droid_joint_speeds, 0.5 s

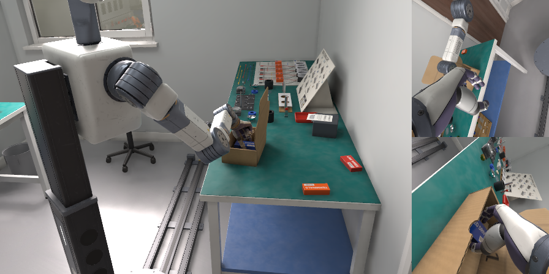R joints 38 6 -50 66 1 -57 11, 666 -51 25, 22 -36 -91, 86 51 0, 60, tips 15 8 124, 24 84 125, 6 84 125, -10 41 60, -22 40 55. L joints 50 68 -71 126 82 -46 -45, 409 175 167, 25 0 -97, 1 100 0, 36, tips 15 -21 125, 24 -72 126, 6 -73 126, -10 -40 67, -22 -39 60. Torso joints 788. Base. Camera -370 -1022 764, 57 69 -44, 75 -66 -6

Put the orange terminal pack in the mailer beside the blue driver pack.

[0.01, 0.02, 0.00, 0.06, 0.02, -0.05, -0.01, 0.38, 0.000, 0.000, 0.000, 0.000, 0.000, 0.000, 0.000, 0.000, 0.000, 0.000, -0.001, 0.008, 0.001, -0.002, 0.006, 0.00, 0.00, 0.00, 0.00, 0.00, 0.00, 0.00, 0.62, 0.000, 0.000, 0.000, 0.000, 0.000, 0.000, 0.000, 0.000, 0.000, 0.000, 0.000, 0.000, 0.000, 0.000, 0.000, -0.001, 0.000, 0.000, 0.000]
